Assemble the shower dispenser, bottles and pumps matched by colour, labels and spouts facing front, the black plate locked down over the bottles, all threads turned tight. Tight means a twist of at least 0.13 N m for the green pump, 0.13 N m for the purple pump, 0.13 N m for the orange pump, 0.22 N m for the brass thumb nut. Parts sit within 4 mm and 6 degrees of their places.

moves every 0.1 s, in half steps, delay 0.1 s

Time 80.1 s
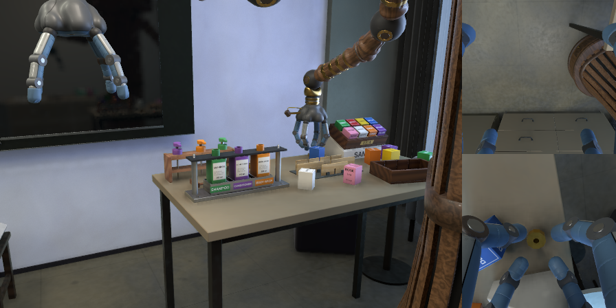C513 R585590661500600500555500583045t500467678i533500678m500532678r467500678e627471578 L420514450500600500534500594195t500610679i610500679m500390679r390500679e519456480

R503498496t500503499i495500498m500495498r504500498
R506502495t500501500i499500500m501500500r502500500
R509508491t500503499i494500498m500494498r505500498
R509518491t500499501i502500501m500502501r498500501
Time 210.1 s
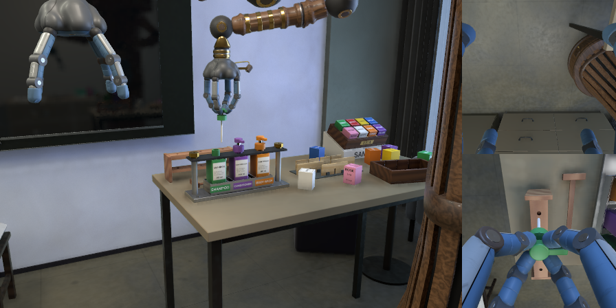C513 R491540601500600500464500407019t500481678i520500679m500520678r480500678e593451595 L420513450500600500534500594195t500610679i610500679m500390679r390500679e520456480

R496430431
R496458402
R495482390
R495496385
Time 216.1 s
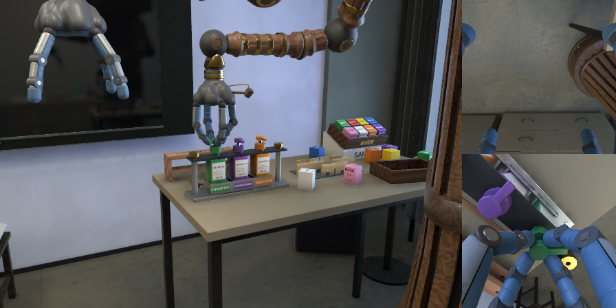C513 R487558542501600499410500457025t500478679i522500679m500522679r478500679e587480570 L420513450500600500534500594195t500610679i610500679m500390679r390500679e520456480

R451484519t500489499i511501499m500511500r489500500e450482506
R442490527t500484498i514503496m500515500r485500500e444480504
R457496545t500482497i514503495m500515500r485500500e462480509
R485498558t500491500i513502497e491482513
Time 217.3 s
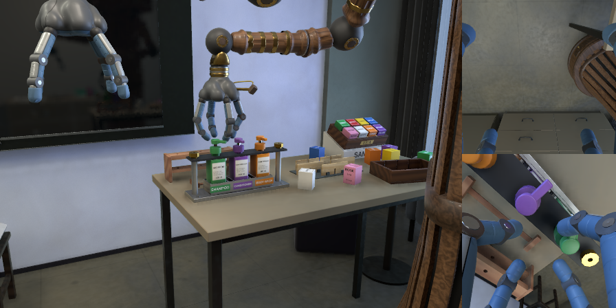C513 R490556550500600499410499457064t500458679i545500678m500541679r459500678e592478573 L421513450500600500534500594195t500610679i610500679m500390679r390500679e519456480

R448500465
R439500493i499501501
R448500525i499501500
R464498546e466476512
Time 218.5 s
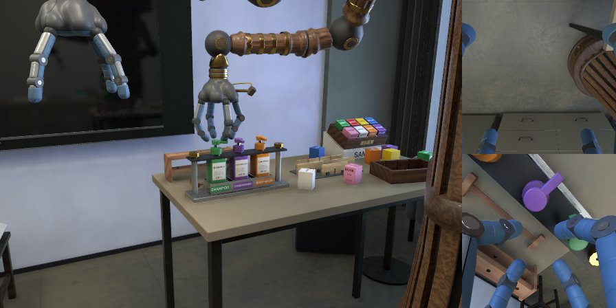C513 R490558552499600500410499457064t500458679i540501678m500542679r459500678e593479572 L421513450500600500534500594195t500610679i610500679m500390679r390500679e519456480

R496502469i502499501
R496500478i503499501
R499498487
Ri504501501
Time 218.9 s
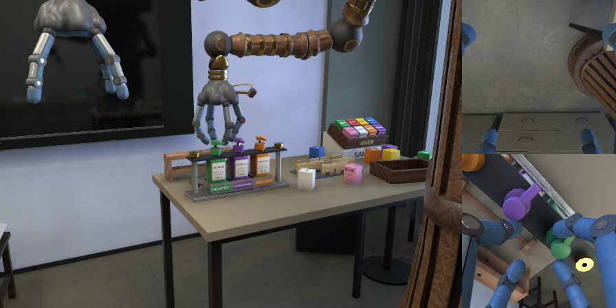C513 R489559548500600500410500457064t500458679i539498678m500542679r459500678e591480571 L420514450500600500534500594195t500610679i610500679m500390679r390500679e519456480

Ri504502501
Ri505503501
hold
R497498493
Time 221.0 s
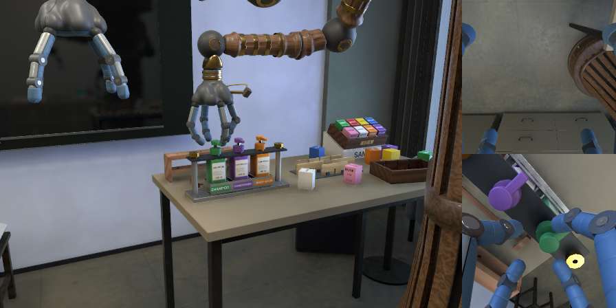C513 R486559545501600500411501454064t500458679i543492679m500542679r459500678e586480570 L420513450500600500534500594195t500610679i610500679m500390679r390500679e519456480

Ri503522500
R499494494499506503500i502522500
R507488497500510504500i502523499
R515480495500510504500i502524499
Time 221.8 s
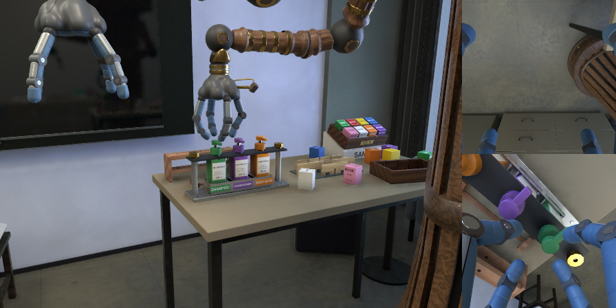C513 R491554545499600500410499457064t500458679i544519678m500542679r459500678e593481570 L420513450500600500534500594195t500610679i610500679m500390679r390500679e519456480

Ri498482501
R504498500i498483501
Ri499491500
hold
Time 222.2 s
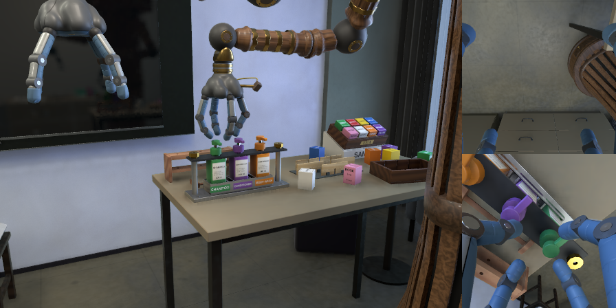C513 R493554545499600500409499458064t500458679i542504679m500542679r459500678e595481570 L420514450500600500534500594195t500610679i610500679m500390679r390500679e520456480

hold
R513494505
R527492516
R547492533
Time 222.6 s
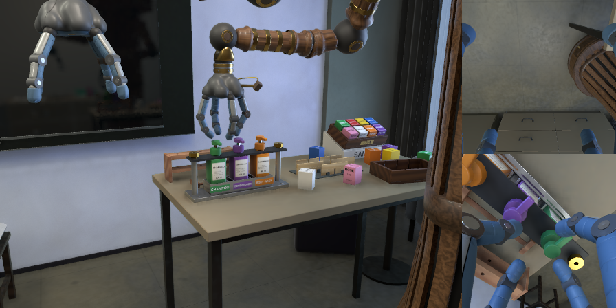C513 R494553545499600500409499458064t500458679i542500679m500542679r459500678e596481571 L420514450500600500534500594195t500610679i610500679m500390679r390500679e520456480

R558498543
R553508537
R538518524501498497500
R519526511
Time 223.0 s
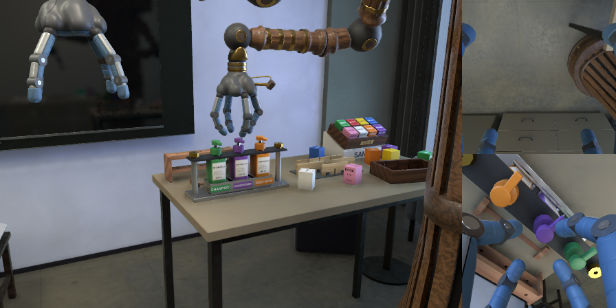C513 R505553554499600500409499458064t500458679i542500679m500542679r459500678e608479573 L421513450500600500534500594195t500610679i610500679m500390679r390500679e520456480

R505526502
R499516498
R500504496500500500500
hold
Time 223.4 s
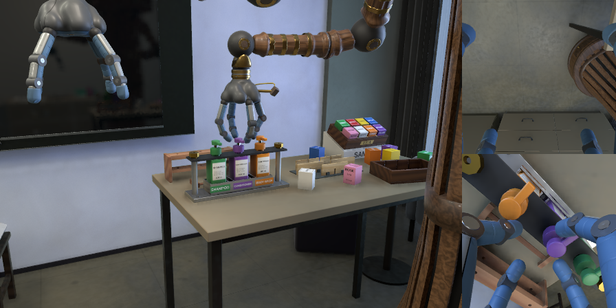C513 R507559556500600500410500457064t500458679i542500679m500542679r459500678e609480572 L420514450500600500534500594195t500610679i610500679m500390679r390500679e519456480

hold
R501498497
R497498495
R495498489
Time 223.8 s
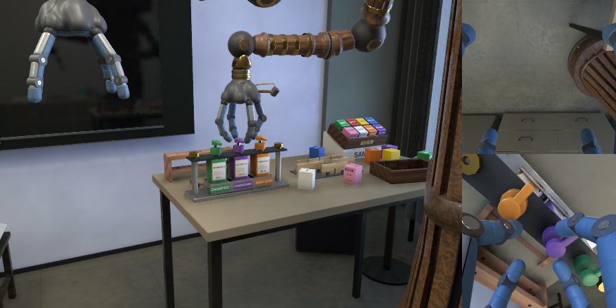C513 R507559555500600500409500457064t500458679i542500679m500542679r459500678e610480572 L420513450500600500534500594195t500610679i610500679m500390679r390500679e520456480

R494498487
R492498488
R493498490
R490498489i500503500
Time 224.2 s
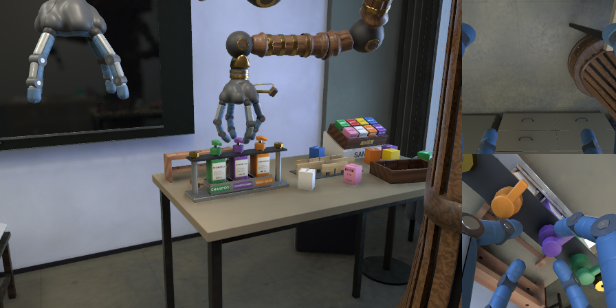C513 R506559554500600500410500457064t500458679i541498679m500542679r459500678e608480572 L420514450500600500534500594195t500610679i610500679m500390679r390500679e519456480

R490498489
R489498490i501506500
R487498491i502507500
R486498489i502508501
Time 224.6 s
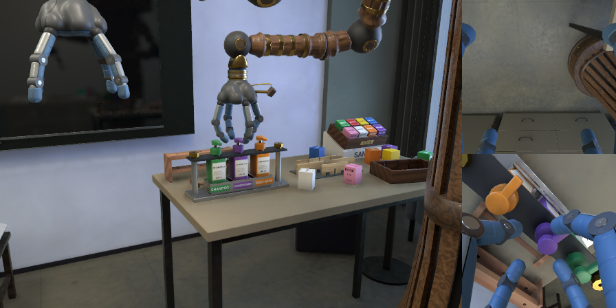C513 R504559553500600500410500457064t500458679i541492678m500542679r459500678e606480572 L421513450500600500534500594195t500610679i610500679m500390679r390500679e519456480

R484498490i502511501
R482498491i501514501
R505498496500502500500i501518501
Ri500521501
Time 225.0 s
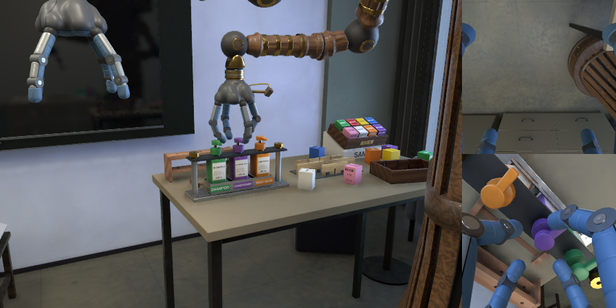C513 R502559553501600500410501456064t500458679i543485678m500542679r459500678e603480571 L421513450500600500534500594195t500610679i610500679m500390679r390500679e519456480

Ri501520500
Ri501519500
Ri501520500
R494498492i501521500
R497496493499504503500i501522500
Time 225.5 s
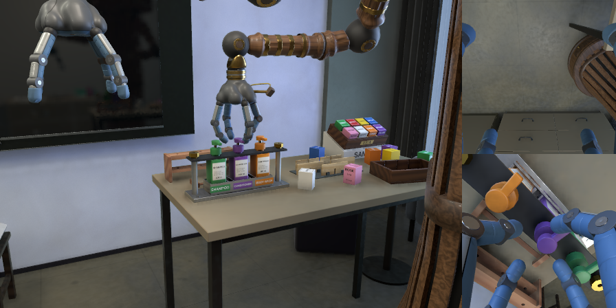C513 R504559553501600501410501456064t500458679i541492678m500542679r459500678e605480572 L421513450500600500534500594195t500610679i610500679m500390679r390500679e519456480

R505490496498506505500i501523500
R512482497i501523500
R518472496i501524499
R523468492i501521498
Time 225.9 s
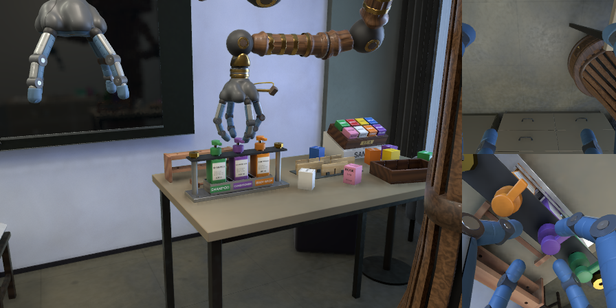C513 R506557554499600500410500457064t500458679i542501680m500542679r459500678e608480572 L420514450500600500534500594195t500610679i610500679m500390679r390500679e519456480

R524480491498504501500
R522492494i500497500
R513498499i499484501
Ri499483501
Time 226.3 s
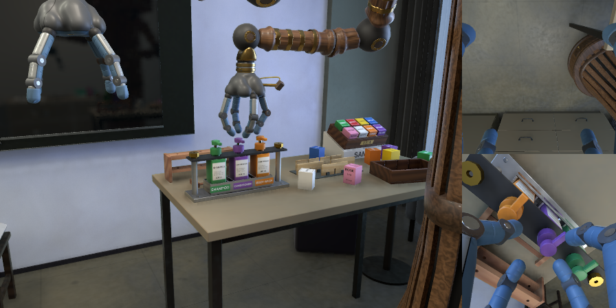C513 R510553552499600500409499458064t500458679i543515678m500542679r459500678e613479572 L420514450500600500534500594195t500610679i610500679m500390679r390500679e519456480

Ri499489500
hold
R501494497i500498500
R501480497i500499500
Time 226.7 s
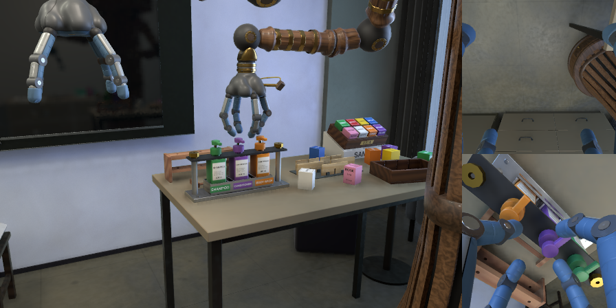C513 R511553553499600499409499459064t500458679i542501679m500542679r459500678e614479572 L420514450500600500534500594195t500610679i610500679m500390679r390500679e519456480

R503464496
R506448490
R512440474t500495500i505500500m500505500r495500500
R525446449t500490500i510500500m500511500r489500500
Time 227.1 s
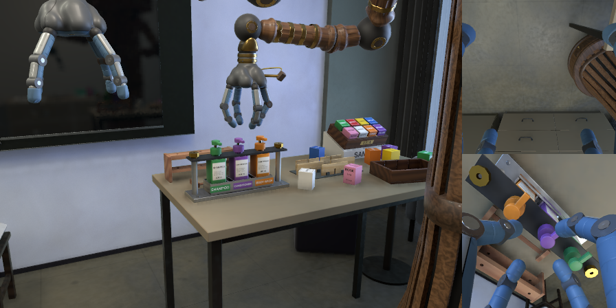C513 R511545552499600500409499459064t500458679i542500679m500542679r459500678e614478573 L420514450500600500534500594195t500610679i610500679m500390679r390500679e519456480

R533454429t500485500i515500500m500516500r484500500
R537458423t500483500i518500500m500518500r482500500
R532464432t500483500i519500500m500518500r482500500e494490511
R522476452t500488500m500513500r487500500e487476528
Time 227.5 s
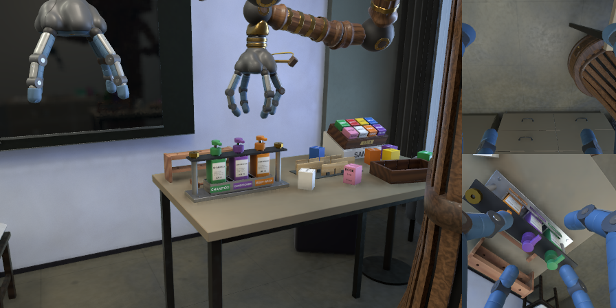C513 R518535537498600500409498459100t500440679i559500679m500559679r441500679e616479572 L420513450500600500534500594195t500610679i610500679m500390679r390500679e519456480

R513486472e489484519
R505494487
R502498495
hold
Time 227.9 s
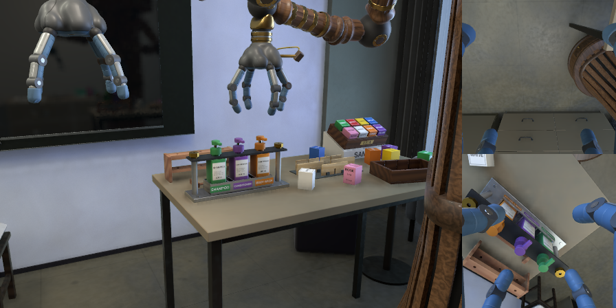C513 R520532533499600500409499459119t500431679i569500679m500569679r431500679e615476576 L420514450500600500534500594195t500610679i610500679m500390679r390500679e519456480

hold
hold
hold
hold
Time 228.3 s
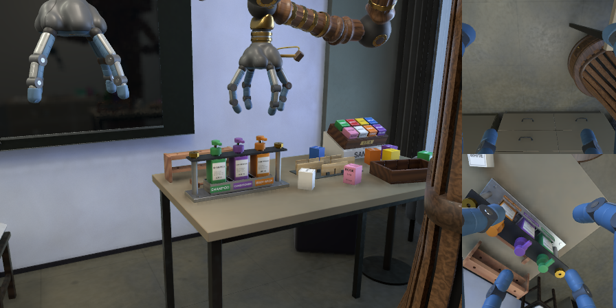C513 R520532533499600499409499459119t500431679i569500679m500569679r431500679e615476575 L420513450500600500534500594195t500610679i610500679m500390679r390500679e519456480

hold
hold
hold
hold
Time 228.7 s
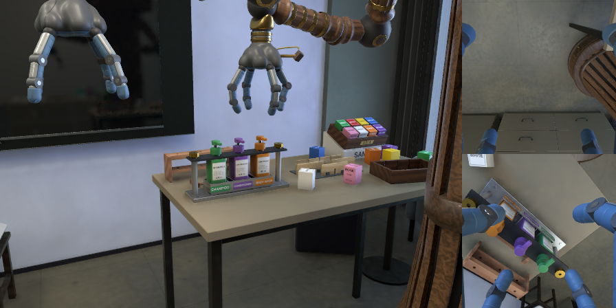C513 R520532533499600499409499459119t500431679i569500679m500569679r431500679e615476575 L420514450500600500534500594195t500610679i610500679m500390679r390500679e519456480

hold
hold
hold
hold
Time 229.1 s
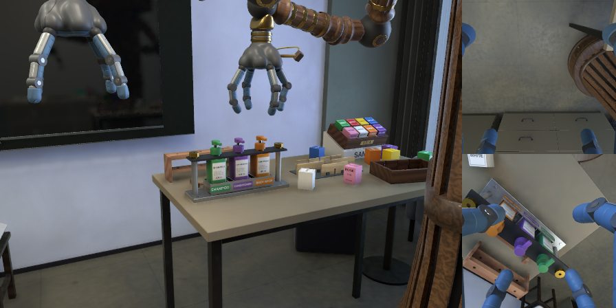C513 R520532533499600499409499459119t500431679i569500679m500569679r431500679e615476575 L420514450500600500534500594195t500610679i610500679m500390679r390500679e519456480

done
